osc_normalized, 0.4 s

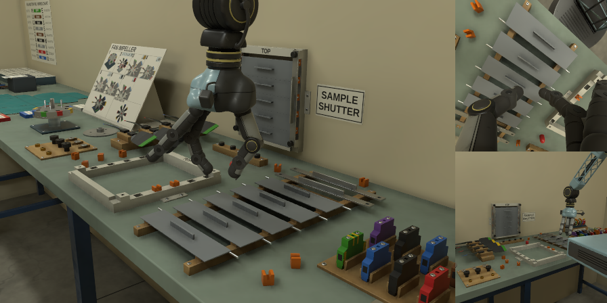R 577 -98 964, -2 3 -100, -68 74 4, 30, tips 0 -27 176, 30 122 159, 0 25 178, -30 122 160. Camera 214 -790 1225, 46 84 -29, 88 -48 0

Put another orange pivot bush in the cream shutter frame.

[0.080, -0.641, -0.039, 0.022, 0.020, 0.615, 0.61, 0.000, 0.000, 0.000, 0.000, 0.000, 0.000, 0.000, 0.000, 0.000, 0.000, 0.000, 0.000]
